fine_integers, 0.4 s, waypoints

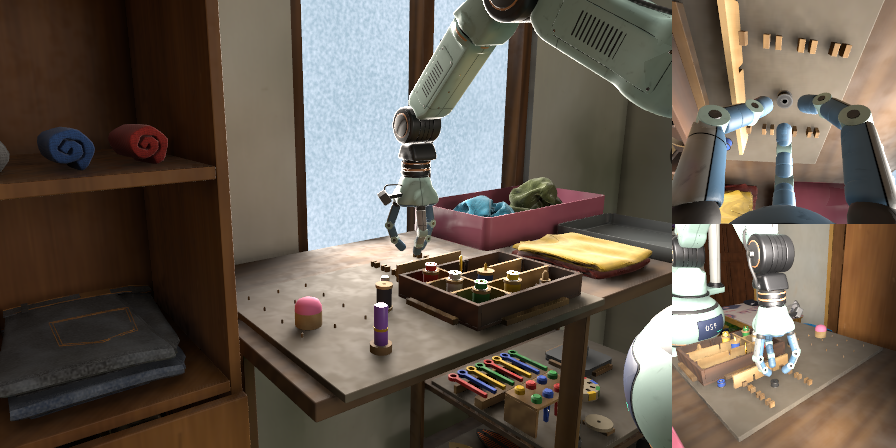R 518 -254 62, 1 -1 -100, 71 -70 2, 29, tips 0 -22 147, 21 12 147, -18 11 147. Base. Camera 1 731 366, 57 -79 -23, -81 -59 -2
51797,-25432,6183,28820,12087,140,2899,0,-2165,14657,2120,1218,14650,-1846,1081,14669,0,0,0

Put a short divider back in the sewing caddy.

47363,-23590,8068,25924,17611,85,2440,0,-2067,14654,1909,1103,14624,-1806,1032,14671,-17,1,1
